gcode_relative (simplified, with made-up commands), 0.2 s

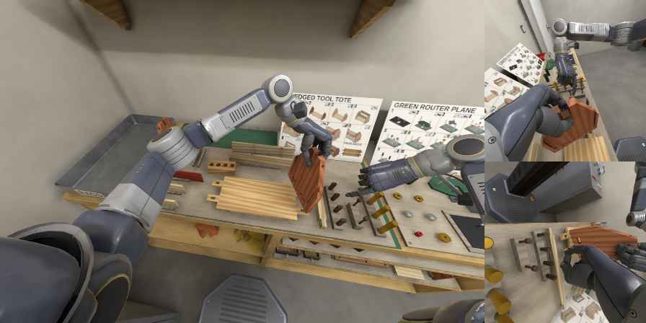R 477 -349 155, 48 10 -87, -47 87 -16, 0, tips 33 78 94, 29 110 121, 5 40 64, -10 37 59, -22 38 54. L 459 -153 256, -38 -13 -91, -22 97 -5, 11, tips 15 -33 124, 20 -60 125, 4 -59 125, -12 -57 122, -28 -57 109. Base. Head 9 49. Camera 112 10 624, 65 10 -75, 15 -99 0

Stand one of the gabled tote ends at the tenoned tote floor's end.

T2 G91 G1 X-8.6 Y-30.1 Z-3.0 A-0.3 B-0.2 C-8.7 S0.0
